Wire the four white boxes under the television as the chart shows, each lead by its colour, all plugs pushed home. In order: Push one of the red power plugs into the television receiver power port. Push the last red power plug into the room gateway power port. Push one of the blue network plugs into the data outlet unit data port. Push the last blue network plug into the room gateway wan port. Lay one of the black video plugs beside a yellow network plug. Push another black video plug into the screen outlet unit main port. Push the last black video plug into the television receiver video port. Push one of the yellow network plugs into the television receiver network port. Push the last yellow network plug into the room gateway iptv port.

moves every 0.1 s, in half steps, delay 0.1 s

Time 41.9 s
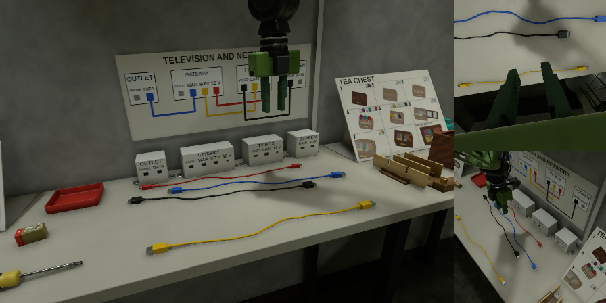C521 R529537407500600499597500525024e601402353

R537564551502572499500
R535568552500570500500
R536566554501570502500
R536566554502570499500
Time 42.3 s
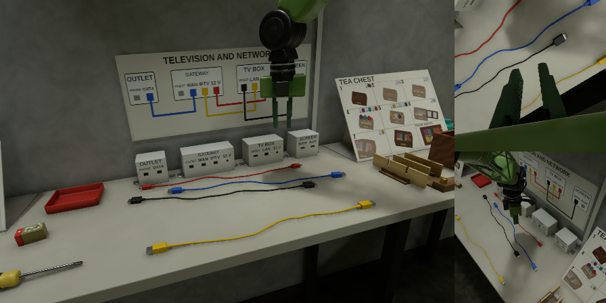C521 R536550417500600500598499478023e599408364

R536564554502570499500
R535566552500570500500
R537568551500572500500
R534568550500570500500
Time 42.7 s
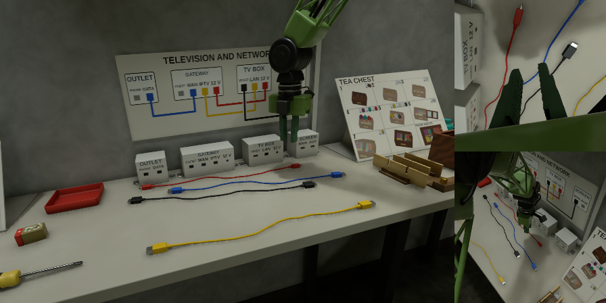C521 R543564428500600500574500432023e598416376

R530566546502566499500
R525552537502554499500
R518540525501538502500
R510520513501520502500
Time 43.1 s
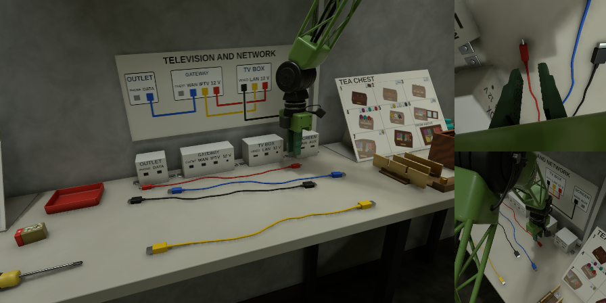C521 R550578439501600500532499405023e597424387

hold
R500500500
R500500500500500500500
R500504500
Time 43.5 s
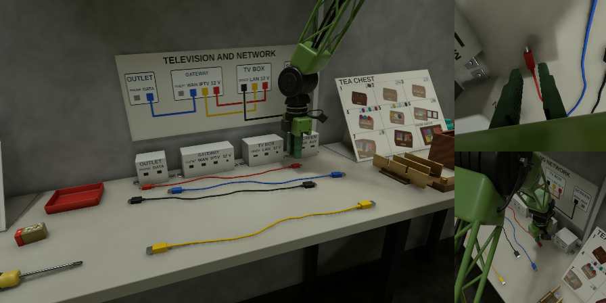C521 R552582441500600500519500402023e597426389

R500520500500502500500
R502538499
R500548500
R500542500
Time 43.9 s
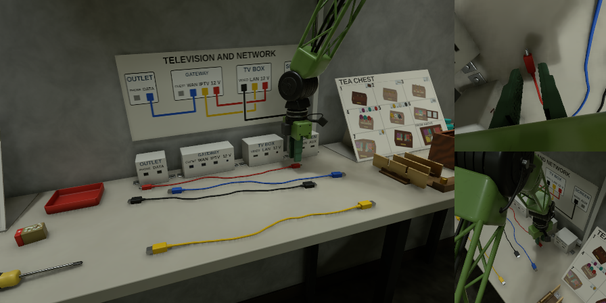C521 R552586441500600500518500402023e596428391

R500524500
hold
R500498500
hold
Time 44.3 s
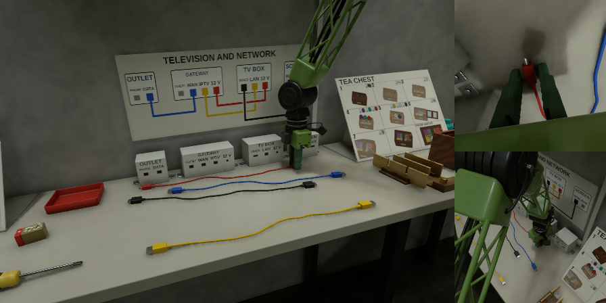C521 R552592441500600500518500402023e594432393

R500500500500502500476
R500500500
hold
hold
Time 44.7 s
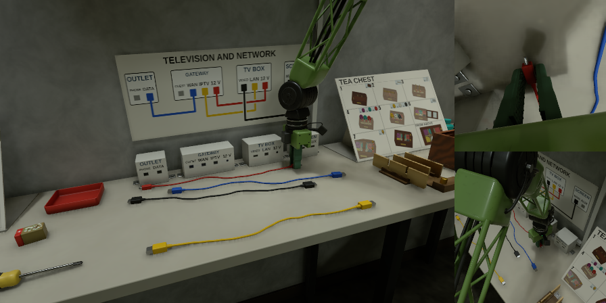C521 R552592441500600500517500402017e594432393

hold
hold
R500496500500498500500
R500480500500492500500
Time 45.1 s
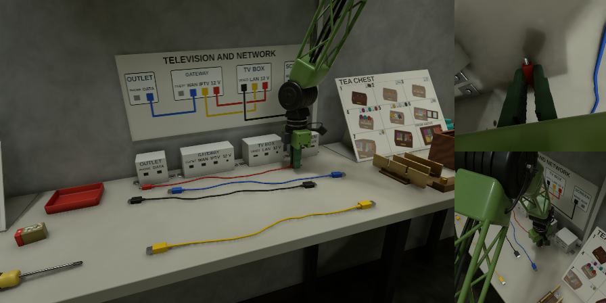C521 R552592441500600500517500402011e594432393

R497462499500484500500
R492458497500464500500
R489468496499444498500
R489480496499434498500
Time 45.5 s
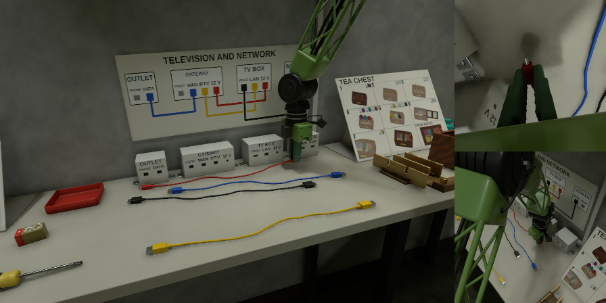C521 R551585441500600500531500405011e595428391

R489486496500432500500
R488492497501430502500
R487496495500430500500
R487498495500430500500
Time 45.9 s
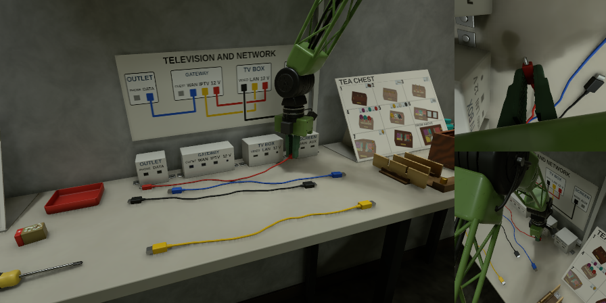C521 R549582440500600500573500432011e595426388

R488500497500430500500
R487500501500430500500
R486500502500430500500
R485502507500432500500
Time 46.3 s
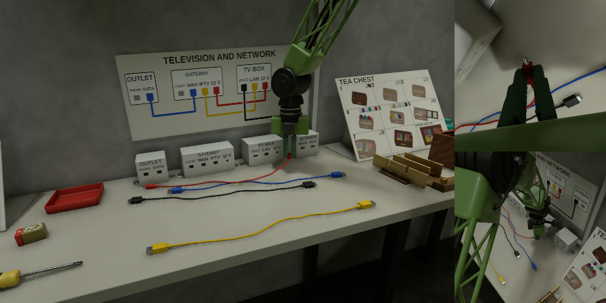C521 R546582440500600500597500478011e594427388

R484504514500438500500
R486506526500456500500
R488508532500474500500
R492506521500488500500
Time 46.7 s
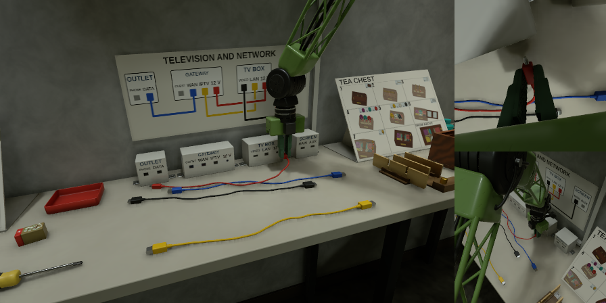C521 R543582443500600500598500521011e592429389

hold
R500498500
hold
hold
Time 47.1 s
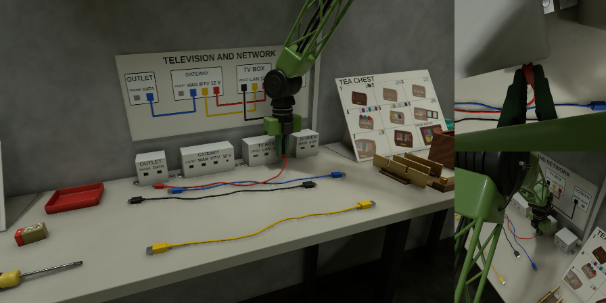C521 R542583445500600500596500526011e591431391

hold
R498500501
R498500505
R498500510
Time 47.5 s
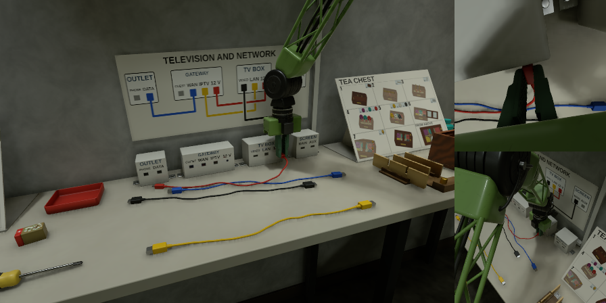C521 R542583446500600500597500526011e591431391

R497500512
R497500512
R497500512
R497500512
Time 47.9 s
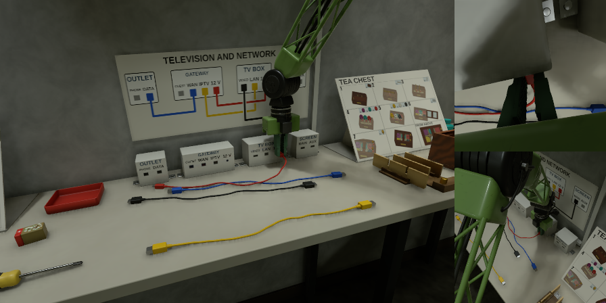C521 R541583448500600500596500526011e591432392

R495500513
R496500515
R495500518
R494500520
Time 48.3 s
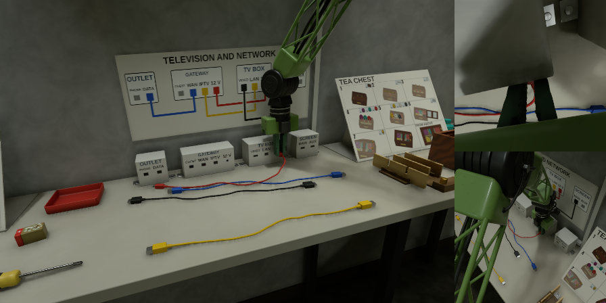C521 R541583449501600499597499526011e591433393

hold
hold
R497500508
R497500503503500501512
R499500503
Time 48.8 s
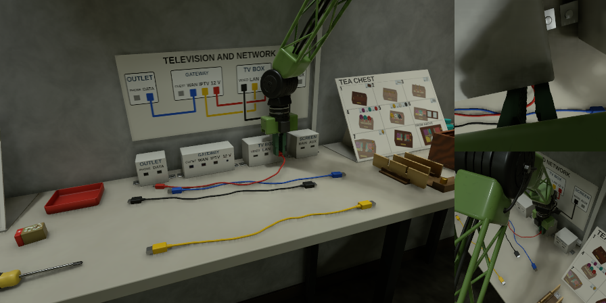C521 R541583450501600499596499526011e591434394

hold
hold
R500496500
R500478496
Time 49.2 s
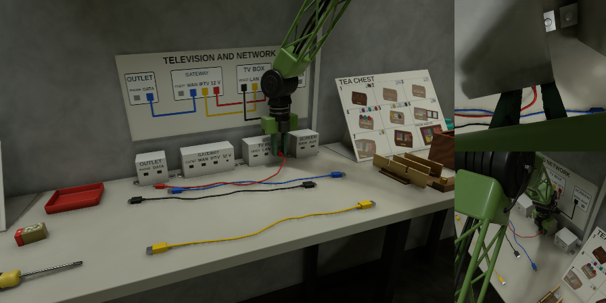C521 R541583450501600500596500526024e591433393

R493458490500496500515
R462450480501482502500
R425456470500468500500
R401468461500458500500
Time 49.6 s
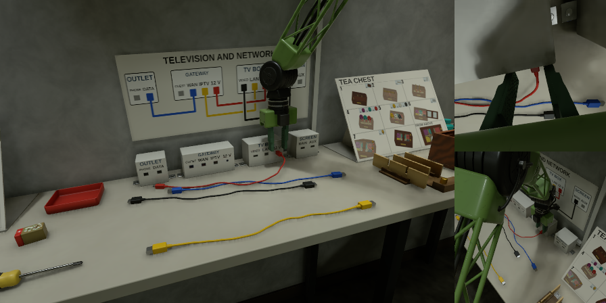C521 R537576448500600500595500532039e592430389

R390478462500454500500
R389484463500454500500
R387486464500452500500
R389484463500452500500
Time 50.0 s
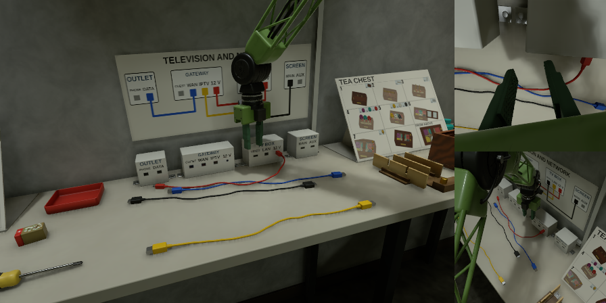C521 R515570440500600500580500560039e581432382

R388486461500452500500
R386484462500452500500
R387486464500452500500
R389486463499454503500
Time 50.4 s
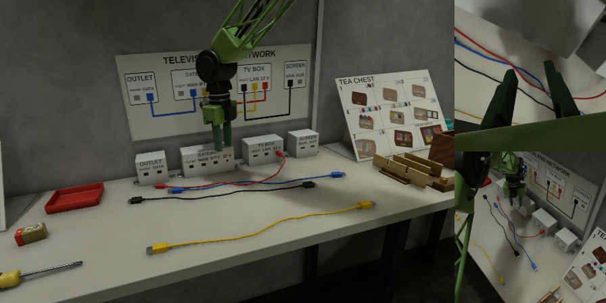C521 R491567432501600500553499585039e568440375

R388484461499454503500
R389484463501452502500
R389490463500452500500
R390498462500452500500
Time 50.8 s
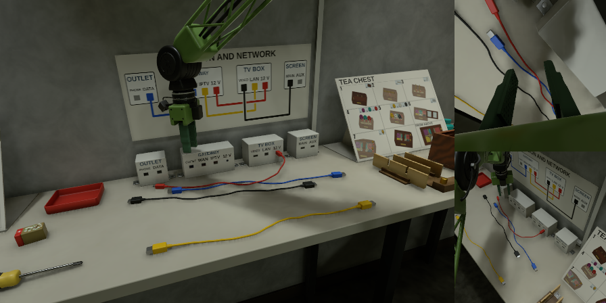C521 R470564425500600500525500597039e556450370

R397510466500454500500
R417520472501462502500
R442524483501474502500
R471516489499486503500
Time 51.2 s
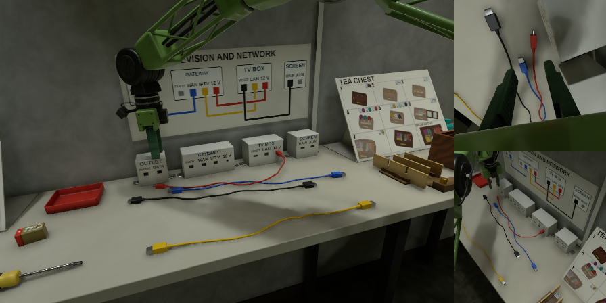C521 R447564417501600500490500600039e543466366

hold
R501500502
hold
R501506502500502500485
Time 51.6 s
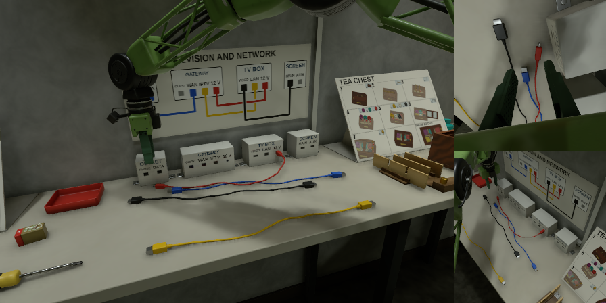C521 R442566415500600500481500598039e540470365

R505520506500512500500
R508544512500524500500
R512568517500536500500
R515578518500542500500
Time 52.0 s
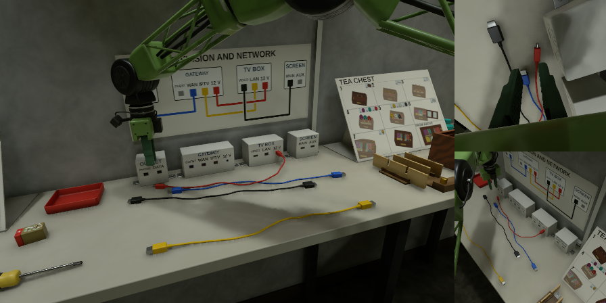C521 R443571416500600500490500600024e540471366

R511570515500532500500
R505558506500516500500
R501544502500506500500
R500538500
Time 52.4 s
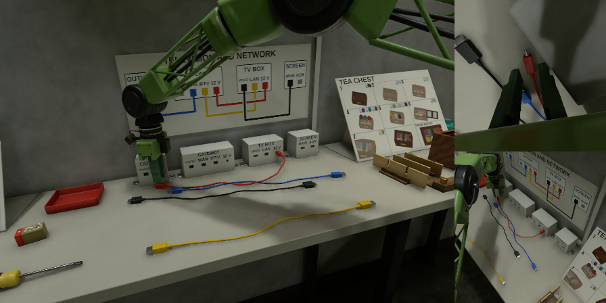C521 R445586419500600500513500599024e539478370

R500526500
hold
hold
hold
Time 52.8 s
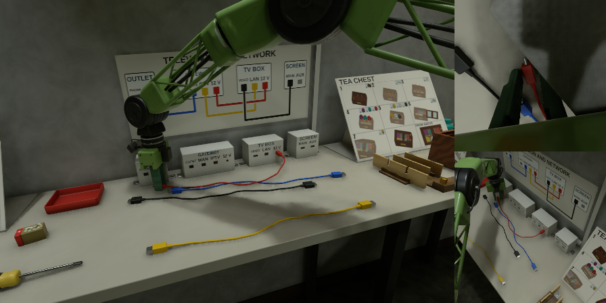C521 R445592419500600500513500599024e538480370

R500500500500500500476
hold
hold
hold
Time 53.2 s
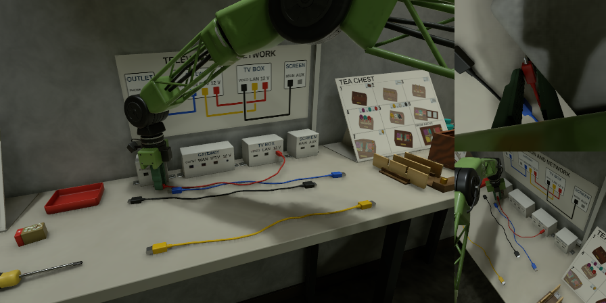C521 R445591419500600500513500599014e538480370

hold
hold
R502496499
R507476501500504500500
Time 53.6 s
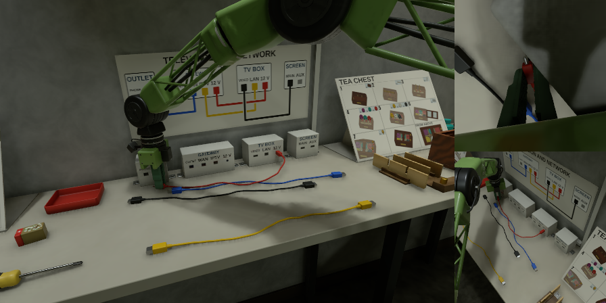C521 R445591419500600500513500599011e538480370

R519456502500512500500
R553452506500534500500
R593464511500556500500
R619478514500568500500
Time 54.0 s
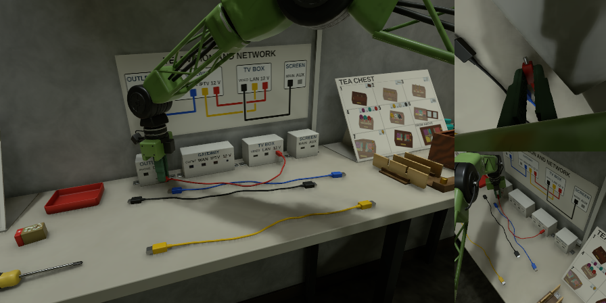C521 R450585420500600500525500597011e542472370

R624492516499574498500
R626498515499576498500
R624498516499576498500
R620498522499574498500
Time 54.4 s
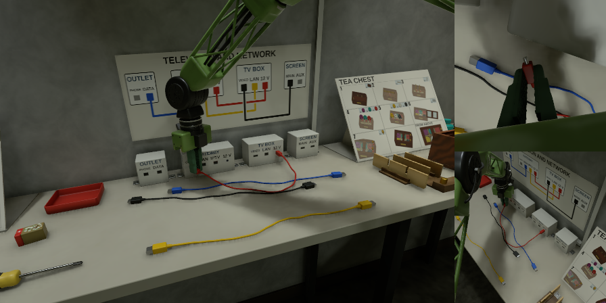C521 R473582423500600500566500575011e556452373

R606504531499568498500
R571506540499546498500
R531506543500524500500
R509508529500510500500
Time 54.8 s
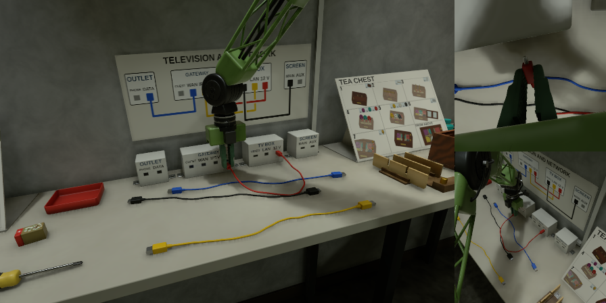C521 R497582430500600500595500531011e567443378

R502502510
R499498503502500499500
hold
hold
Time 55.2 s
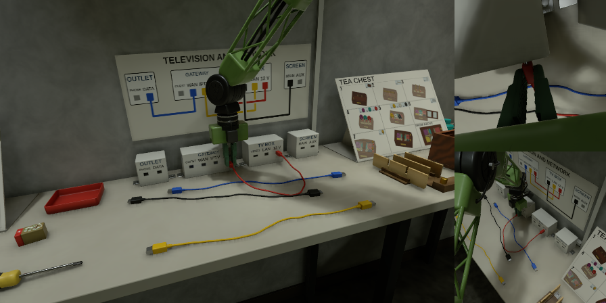C521 R499583433500600500596500526011e568444380

hold
R497500503
R497500508
R497500512
R497500512
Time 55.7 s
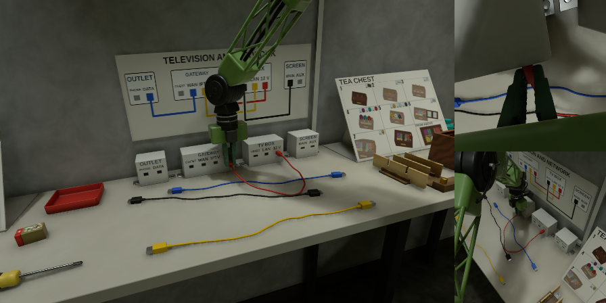C521 R498583434500600500596500526011e568445381

R499500512
R498502510
R497500512
R496500515
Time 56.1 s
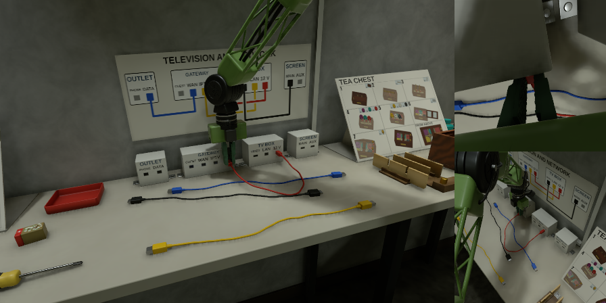C521 R498583436500600500596500526011e567446382

R494500516
R493500519
R493500519
hold
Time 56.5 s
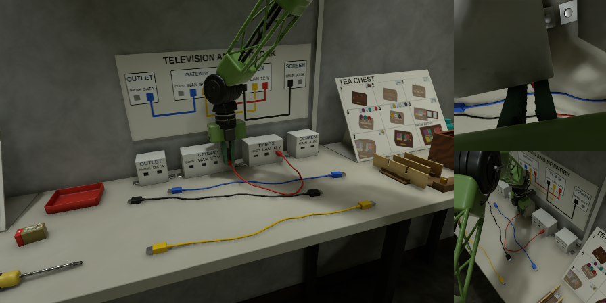C521 R497583438501600499597499526011e567447383

hold
R496500506
R497500503501500502512
R499500503
hold
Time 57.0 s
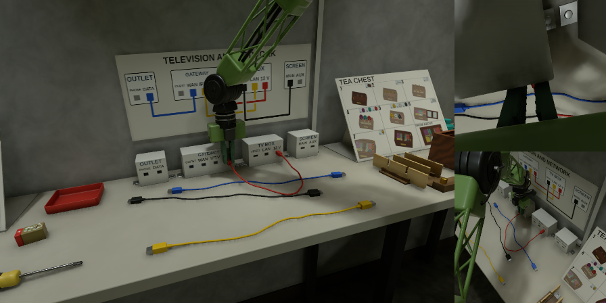C521 R497583438500600499597500526016e567447383

hold
R499496498
R500478496502498499500
R495460489500494500503
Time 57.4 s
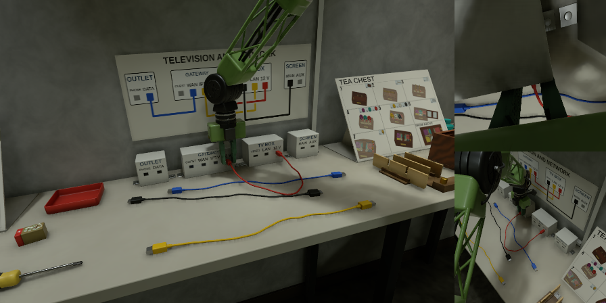C521 R497582438500600500596500526024e568447383

R475460474500472500500
R451474461500450500500
R435488453500436500500
R431496454500432500500
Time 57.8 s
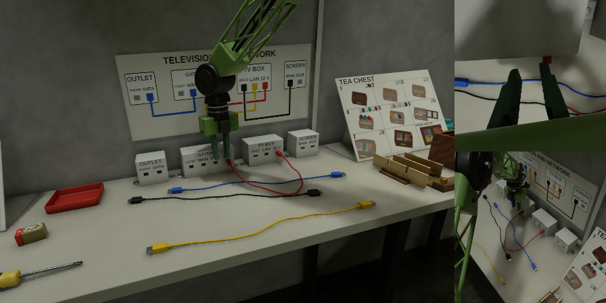C521 R490575432500600500587500550027e566444378

R432506456500430500500
R431508454500430500500
R433510454500432500500
R434512455500432500500
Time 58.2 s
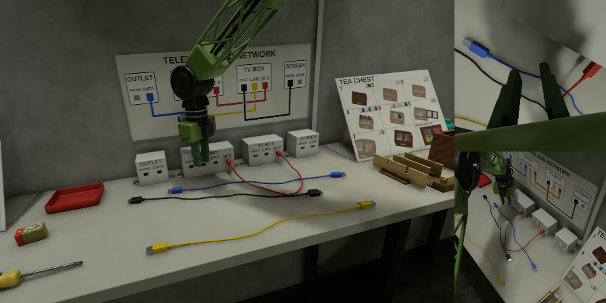C521 R475576422501600500550500586027e558449372

R437518458500432500500
R442524460500436500500
R455524468498448501500
R468520477498462501500
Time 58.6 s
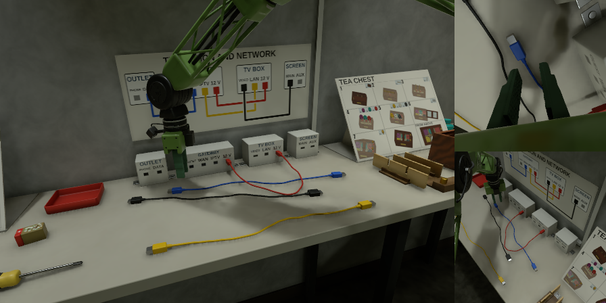C521 R463580413501600500504500600027e550456366

R482512490501480502500
hold
hold
hold
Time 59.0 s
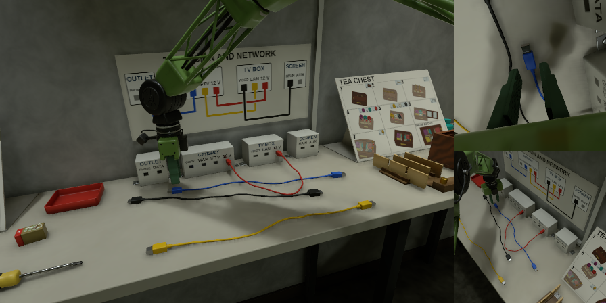C521 R459582411500600500491500600027e547459365

R499520498
R500540500
R500550500
R500540500
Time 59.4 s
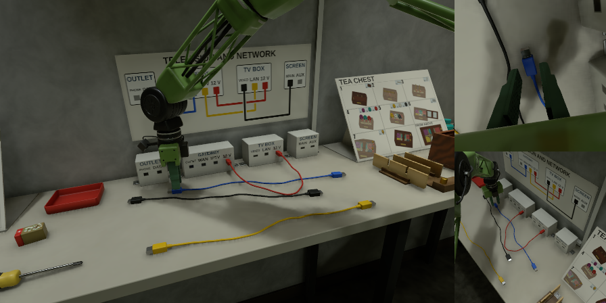C521 R459588411500600500491500600027e545461365

R500522500
hold
R500500500
hold
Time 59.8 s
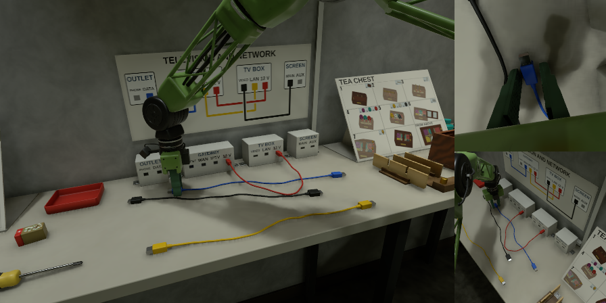C521 R459592411500600500492500600027e544464366

hold
hold
R500500500500500500473
hold
hold
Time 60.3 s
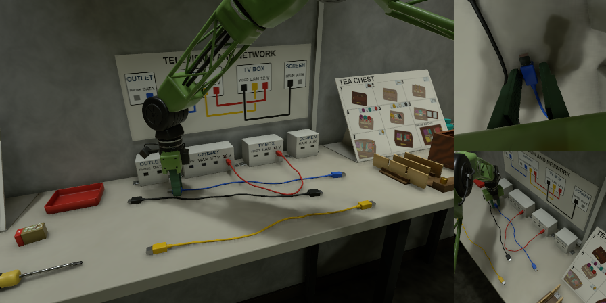C521 R459592411500600500492500600022e544464366

hold
hold
hold
R500488500500504500500
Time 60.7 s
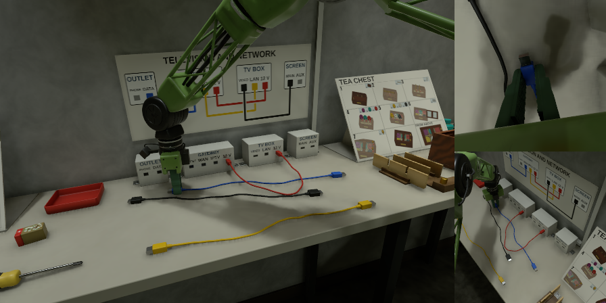C521 R459592411500600500492500600014e544464366

R497468499500510500500
R491458500500524500500
R485462500500546500500
R482476499500562500500
